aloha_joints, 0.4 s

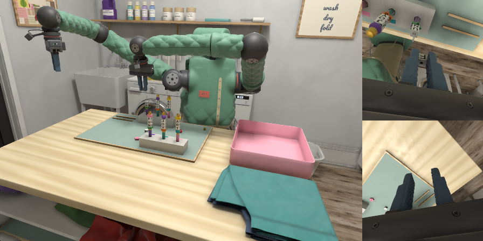R joints 19 121 -11 98 120 -95 52, 519 -738 1150, 0 0 -100, -77 -64 0, 28. L joints 117 -9 -86 96 -54 86 93, 409 -373 1048, -17 3 -99, -21 -98 1, 14. Torso joints 479. Camera 1542 -135 1322, -93 -3 -36, -5 100 3
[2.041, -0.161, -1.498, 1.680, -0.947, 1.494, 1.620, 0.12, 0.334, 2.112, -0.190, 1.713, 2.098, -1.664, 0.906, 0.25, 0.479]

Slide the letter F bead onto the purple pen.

[2.021, -0.137, -1.504, 1.694, -0.957, 1.518, 1.550, 0.08, 0.336, 2.111, -0.192, 1.713, 2.097, -1.664, 0.905, 0.25, 0.479]
